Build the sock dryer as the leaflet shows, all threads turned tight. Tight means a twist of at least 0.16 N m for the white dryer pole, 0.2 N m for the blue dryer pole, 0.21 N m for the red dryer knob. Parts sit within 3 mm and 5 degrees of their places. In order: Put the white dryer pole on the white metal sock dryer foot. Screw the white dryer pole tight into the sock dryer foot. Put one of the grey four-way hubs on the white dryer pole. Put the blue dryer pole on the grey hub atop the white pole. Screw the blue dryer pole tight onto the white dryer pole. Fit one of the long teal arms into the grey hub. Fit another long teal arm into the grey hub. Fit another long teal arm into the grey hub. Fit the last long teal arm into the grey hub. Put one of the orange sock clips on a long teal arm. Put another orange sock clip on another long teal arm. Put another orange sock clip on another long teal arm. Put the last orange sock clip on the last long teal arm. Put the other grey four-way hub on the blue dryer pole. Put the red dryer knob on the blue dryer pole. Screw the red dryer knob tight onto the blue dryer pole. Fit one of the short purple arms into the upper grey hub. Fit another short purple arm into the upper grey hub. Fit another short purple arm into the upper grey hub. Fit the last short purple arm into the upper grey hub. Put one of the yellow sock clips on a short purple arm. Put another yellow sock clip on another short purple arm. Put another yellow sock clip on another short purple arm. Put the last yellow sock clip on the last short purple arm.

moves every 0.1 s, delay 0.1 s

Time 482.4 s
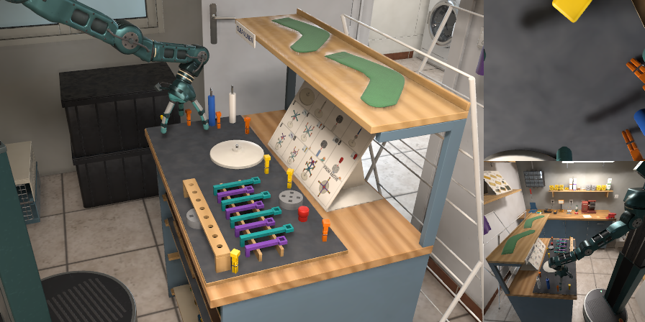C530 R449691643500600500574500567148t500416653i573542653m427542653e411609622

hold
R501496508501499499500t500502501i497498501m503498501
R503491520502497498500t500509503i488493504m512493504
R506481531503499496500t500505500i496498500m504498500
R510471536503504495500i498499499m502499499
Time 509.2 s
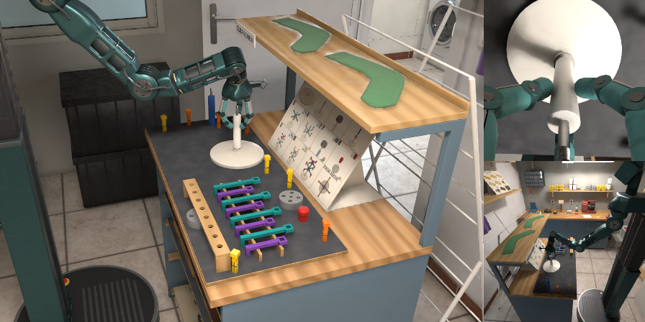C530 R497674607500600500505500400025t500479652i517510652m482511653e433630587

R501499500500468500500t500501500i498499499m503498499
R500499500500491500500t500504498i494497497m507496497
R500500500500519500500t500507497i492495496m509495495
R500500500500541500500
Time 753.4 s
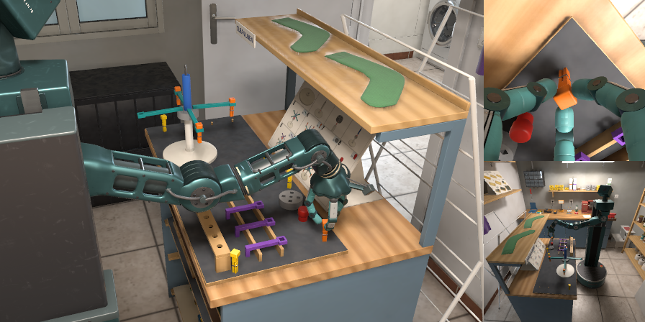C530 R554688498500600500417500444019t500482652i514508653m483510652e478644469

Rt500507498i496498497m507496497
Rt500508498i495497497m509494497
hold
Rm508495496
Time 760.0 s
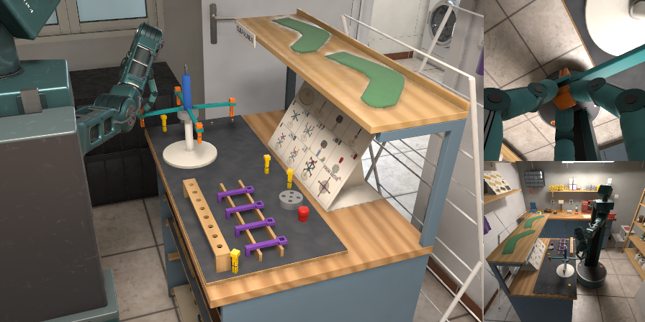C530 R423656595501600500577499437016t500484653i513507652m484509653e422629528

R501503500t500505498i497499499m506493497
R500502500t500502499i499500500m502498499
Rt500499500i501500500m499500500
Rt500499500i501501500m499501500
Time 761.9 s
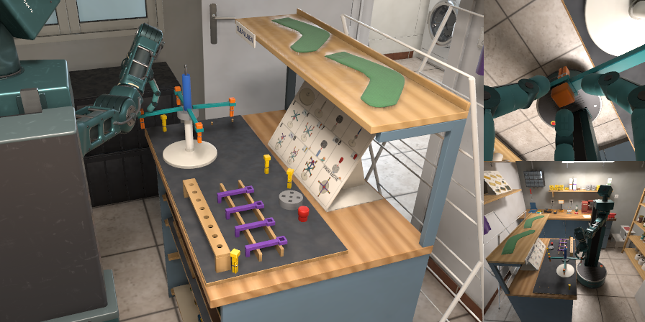C530 R423655595501600500577499437034t500475653i524514653m479512652e422629528

R505457500500503501500t500497500i500500499m497502500
R507453500500504501500t500494499i504502499m494503500
R508453499500506500500t500498500i501501500m498501500
R509452498500507500500t500493500i506504500m493504500
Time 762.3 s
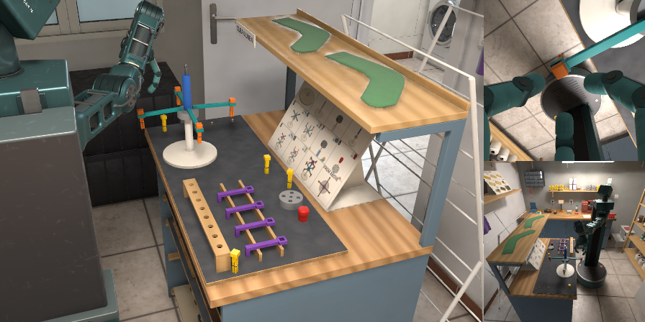C530 R425636596500600500575500433045t500469652i526515652m474515652e424609529

R510453497500508500500t500497500i503502500m497502500
R510452496500508500500t500493500i507504500m493504500
R509453494501509500500t500498500i502501500m498501500
R507457494503508499500t500493500i506503500m494503500
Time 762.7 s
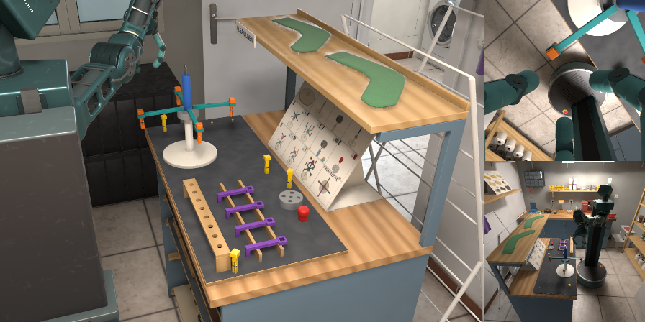C530 R429615594500600499566500425057t500463652i532518652m468519652e425588526

R507463496503508498500t500490500i509505500m491505500
R506470498503506498500t500488500i511506500m490506500
R505476498503504499500
R503486499503502499500e500493497
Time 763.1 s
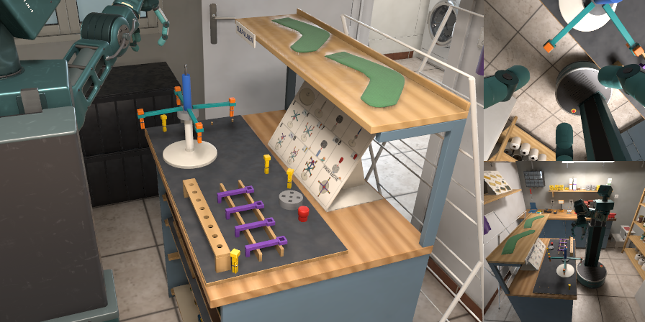C530 R432602593502600503559502419075t500454652i539523653m461523653e425577522

Rm498501500e500502501
hold
hold
hold
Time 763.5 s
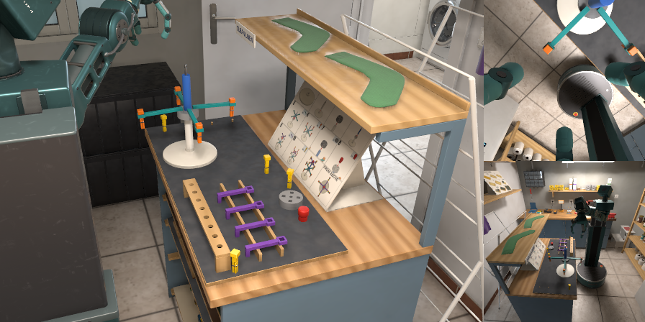C530 R433599593502600506557503418083t500450652i543525652m457525652e425575520

hold
hold
R499500499
hold
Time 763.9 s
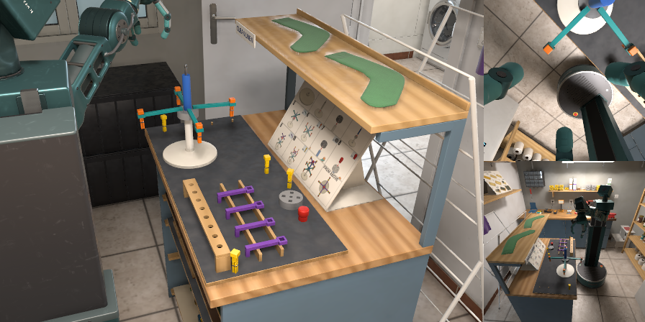C530 R433598592502600506557503418084t500450652i543525652m457525652e425576521

hold
R500500500
hold
B504500501
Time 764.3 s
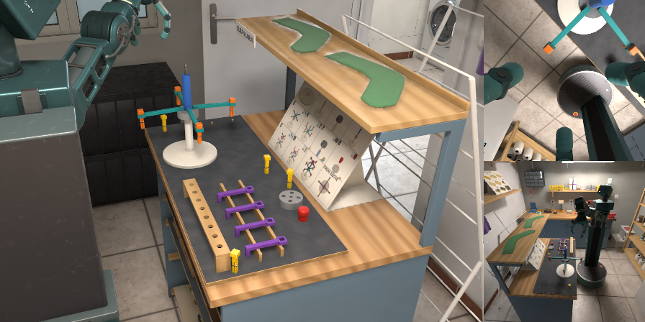C530 R432599592502600505557503418084t500450652i543525652m457525652e425577521

B517500501
B533500501
B544500501
B546500501
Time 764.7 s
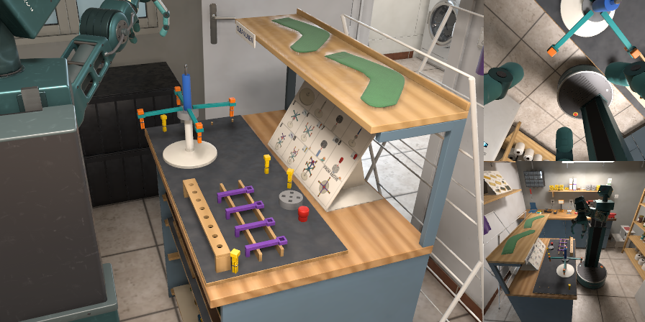C530 R430597599502600506557504418084t500450652i543525652m457525652e421577532

B540500501
B525500500
B508500498
B499500491
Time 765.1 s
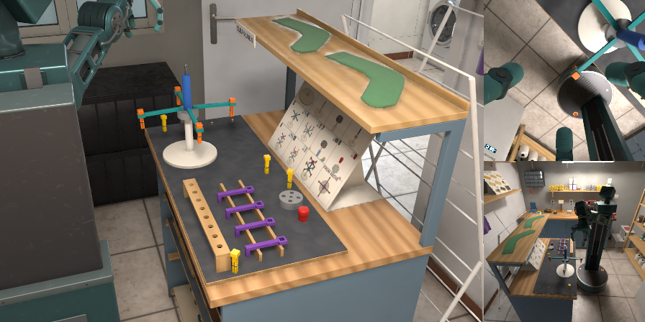C530 R424600617503600505558502418084t500450652i543525652m457525652e417577543

B498500479
B499500466
R500503505 B500500456
R501503504 B501500447
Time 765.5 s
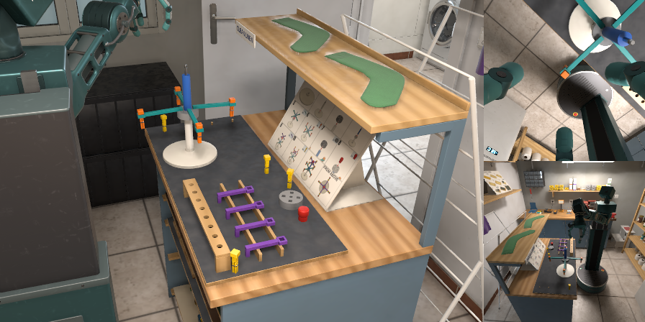C530 R436598611503600506552503414084t500450652i543525652m457525652e425577541

B501500438
R502498496500501500500 B500500430
B499500425
B500500422
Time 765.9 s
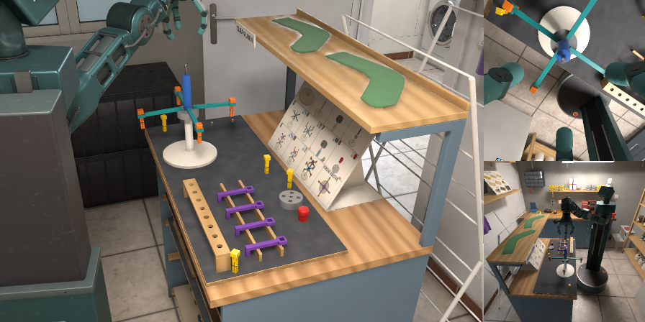C530 R466599602504600504534503406084t500450652i543525652m457525652e443576534

R500500501 B500500420
B500500420
B500500421
B500500424
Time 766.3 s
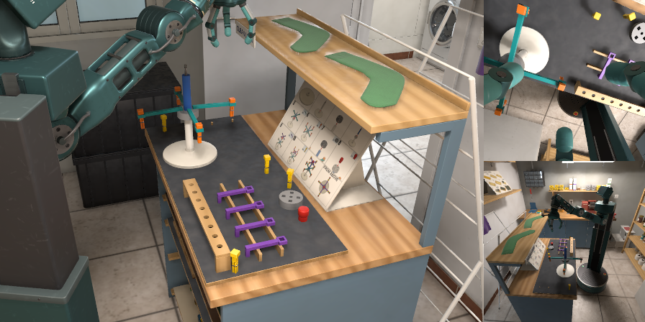C530 R496599586505600503514503401084t500450652i543525652m457525652e457576525

B500500429
B500500435
B500500444
B500500454
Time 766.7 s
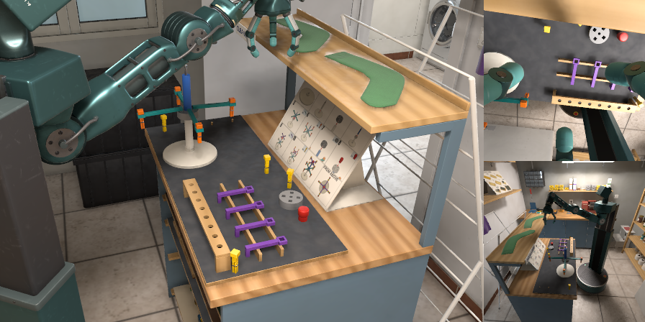C530 R526598559505600502491503400084t500450652i544525652m457525652e475576509

R499500501 B500500464
B500500475
R499500502 B500500486
R498500503500499500500
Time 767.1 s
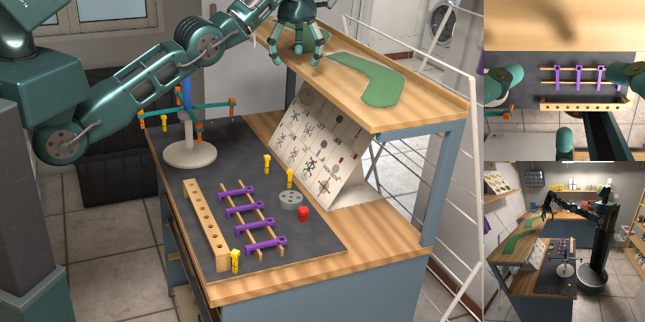C530 R535599548505600502481503402084t500450652i544525652m457525652e479576503

hold
R499500501500500500500
hold
hold
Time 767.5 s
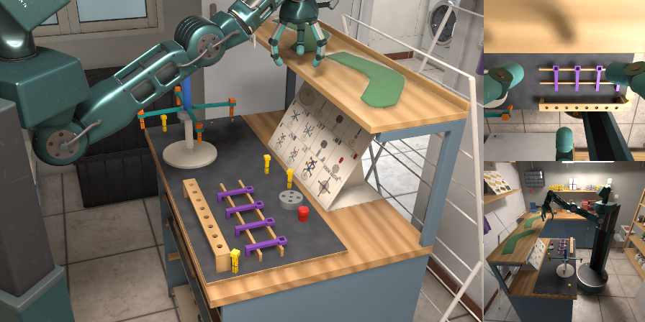C530 R536599547505600502481503402084t500450652i544525652m457525652e479576503

R490505507499500502500
R479511515498500504500
R472520523498500505500
R469524526498502504500
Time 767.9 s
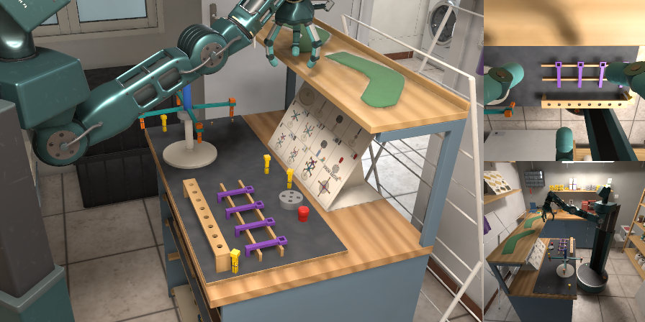C530 R531601550503600501481502402084t500450652i544525652m457525652e480583506

R469530526498505503500
R471533525500508501500
R473537523501510499500
R474540521502511498500
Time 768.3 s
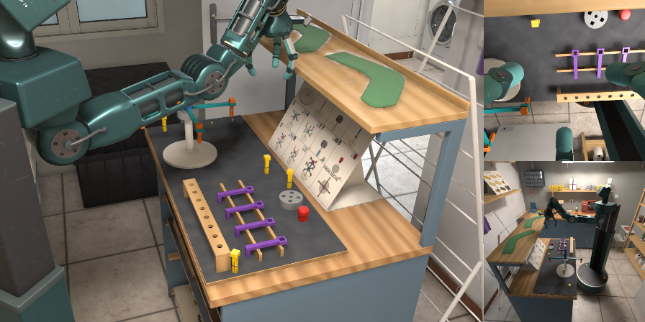C530 R519613561499600499475499403084t500450652i544525652m457525652e479603517

R475542517504511496500
R476543511504510494500
R479544502503507494500
R484546494501505496500
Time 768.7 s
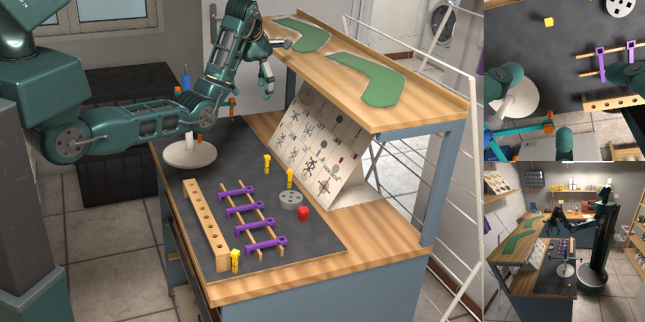C530 R507633568506600504459507409084t500450652i544525652m457525652e469635524

R495546485499504500500
R505544479497503504500
R516540475497502506500
R523537474497502506500
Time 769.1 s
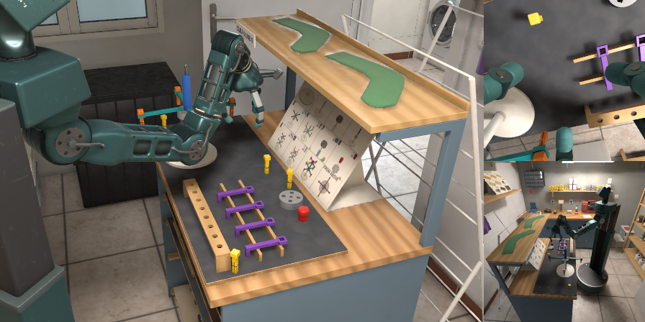C530 R506652561506600502454505411084t500450652i544525652m457525652e467651518

R528534474498502505500
R531531474499501503500
R533530474
R533529474500501500500
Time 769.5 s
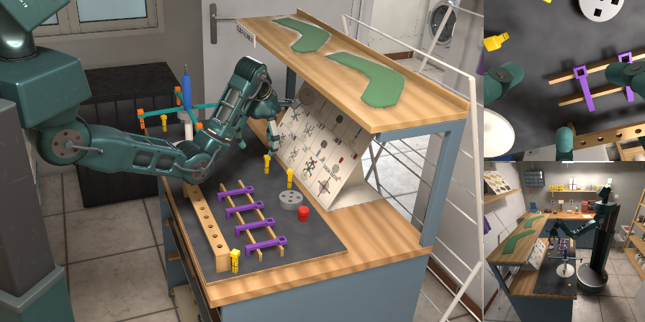C530 R518666550499600500452499412084t500450652i544525652m457525652e472655507

R533531475
R532531477500499499500
R527532483500497499500
R521532489501496499500
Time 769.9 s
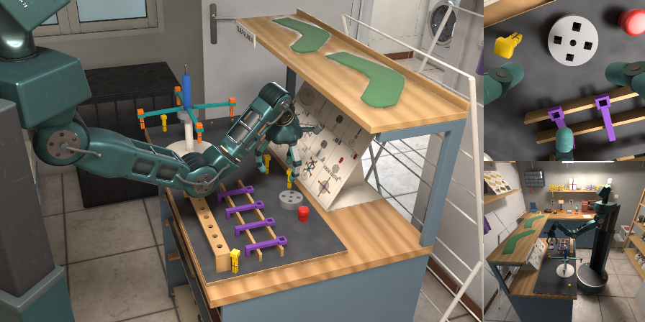C530 R532679540499600499452499412084t500450652i544525652m457525652e475658499

R512529497501496499500
R505524501500496499500
R500514503
hold
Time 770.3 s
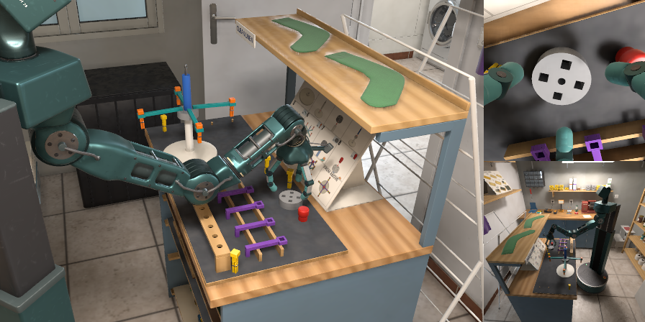C530 R536691539500600500457500410084t500450652i544525652m457525652e474660497

hold
hold
R500500500
hold
R501500500
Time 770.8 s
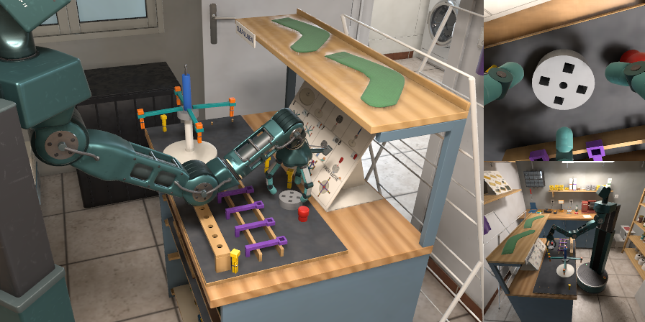C530 R536691539500600500457500410084t500450652i544525652m457525652e474660497

hold
hold
hold
R500511500500499500500t500502500i498499500m502499500
R499520501t500506499i493496499m507496499
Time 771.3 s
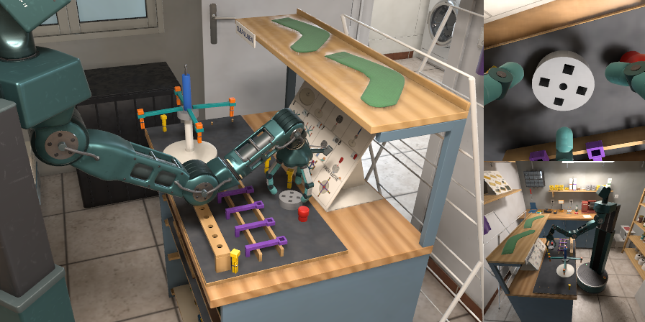C530 R537692539500600500458500409084t500450652i544525652m457525652e474660497

R499520500t500501500i498499500m502499500
R499512500t500506499i493496499m507496499
R499507500t500499500i501501500m498501500
R500503500501500500500
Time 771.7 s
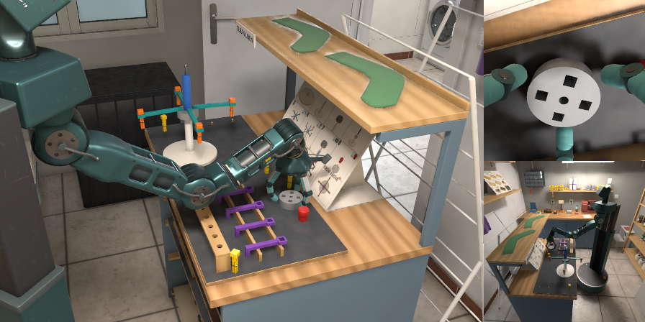C530 R536699539500600500458500409072t500455652i538522652m462522652e472663496

Ri503502501
hold
hold
Rt500505501i496497500m504498501
hold
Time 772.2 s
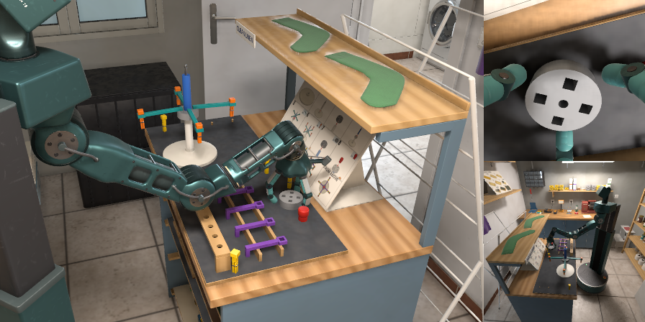C530 R536699539500600501458501409078t500453652i541524653m459524652e472663496

Rt500505500i495497499m504498500
Rt500505500i495497500m505497500
Rt500505500m505497500
Rt500505500i496498500
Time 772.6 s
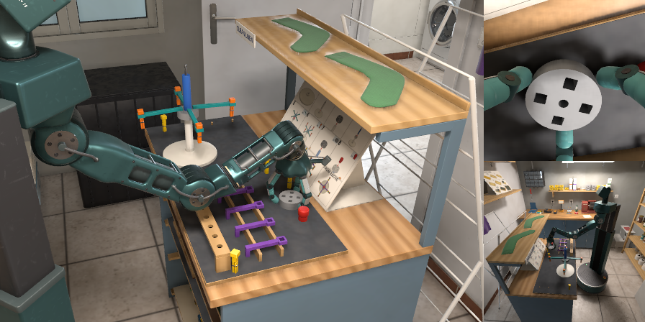C530 R536699539500600501458501409065t500459653i535520652m464521653e472663496

Rt500503499m503498499
Rt500507498i491495497m509495497
Rt500511497i486492496m514492496
Rt500512497i485492496m515492496
R500500500t500511497
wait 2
R501486500500501500500
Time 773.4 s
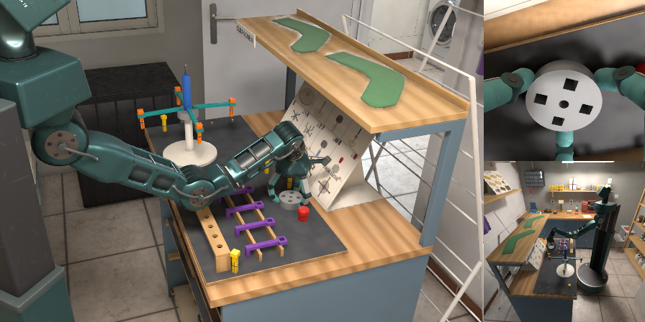C530 R536699539500600501458501409062t500461652i534519652m465520652e472663496

R502472501500501499500
R501460505500502499500
R496456509
R487456518500497500500
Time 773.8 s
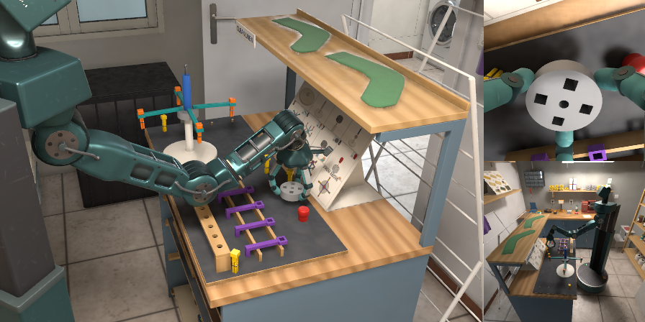C530 R537687541501600501456501410062t500461652i534519652m465520652e475657499

R477462526499492501500
R469469531499488501500
R466472532499486501500
R465475532500486500500
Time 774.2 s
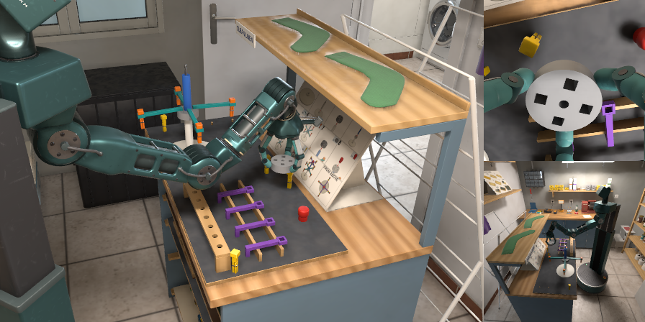C530 R526672551500600500468500405062t500461652i534519652m465520652e474652508

R465476532500486500500
R464476532500485501500
R463475531500486501500
R464474530500487500500
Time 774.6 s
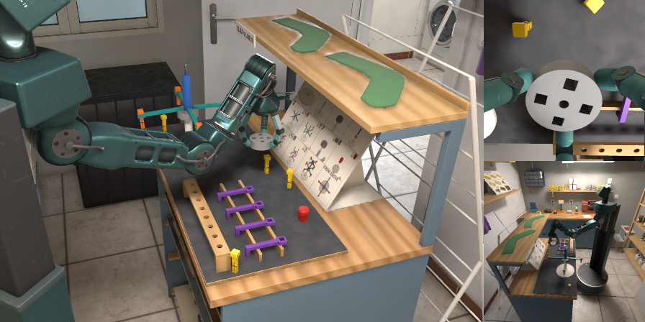C530 R513663563500600500486500401062t500461652i534519652m465520652e471648515

R465472530500488500500
R467469529500490500500
R469466528500492500500
R471464527500494501500
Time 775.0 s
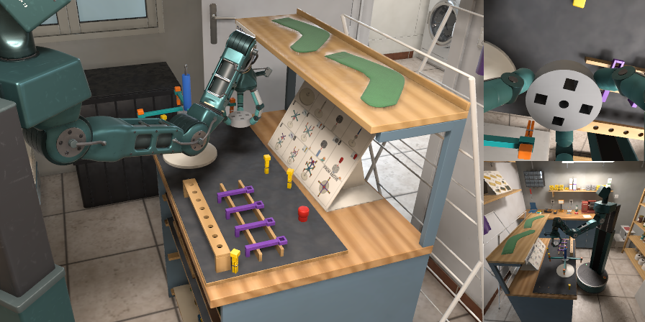C530 R496649577501600499505499400062t500461652i534519652m465520652e465637528

R471463527500495501500
R472462526501496500500
R471462525
R470462524500499500500
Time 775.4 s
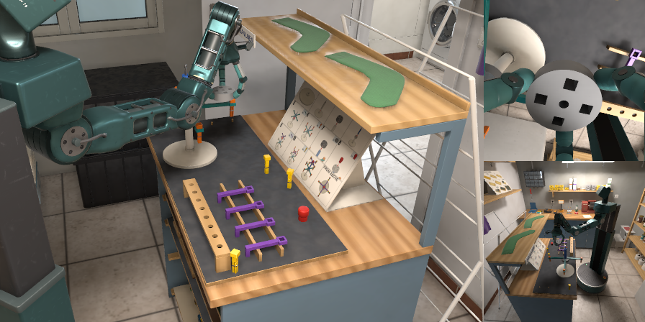C530 R484634588500600500512500401062t500461652i534519652m465520652e459623536

R469463524500499500500
R467465524501499500500
R466469524501499500500
R465478524
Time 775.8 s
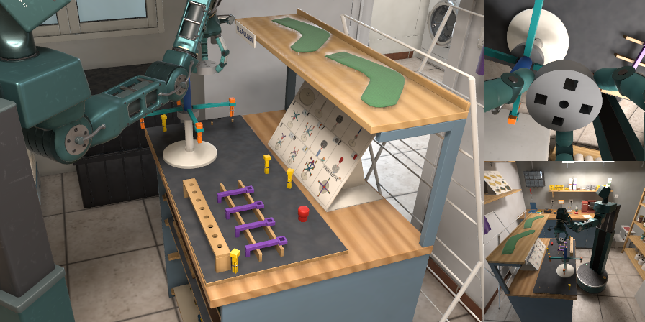C530 R470619599500600500513500401062t500461652i534519652m465520652e450608543

R467490523
R477505517501500501500
R488514510
R496513503
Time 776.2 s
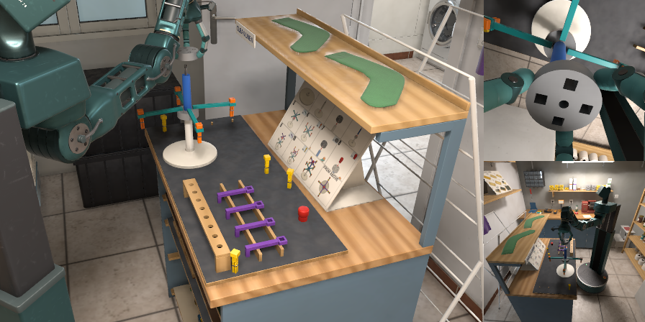C530 R458616607499600500514500401062t500461652i534519652m465520652e443606546

hold
hold
hold
R500499500
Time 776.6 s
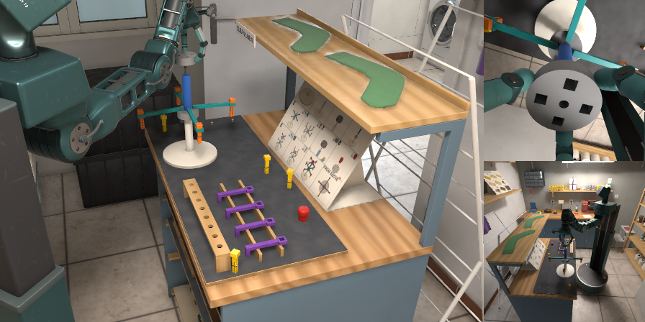C530 R458619607499600501514501401062t500461652i534519652m465520652e443608546

hold
R501501500
R501503500
R500504500499500499500
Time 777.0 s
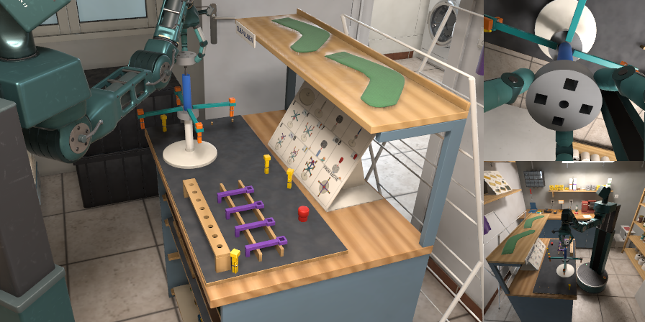C530 R458619607499600501514501401062t500461652i534519652m465520652e443608546

R500504500
R499504500
R500505500
R500505500
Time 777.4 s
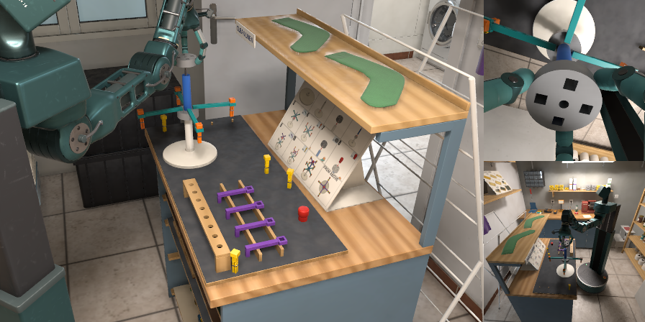C530 R458620607500600500514500401062t500461652i534519652m465520652e443609546

R500505500
R500504500
R500505500
R500505500
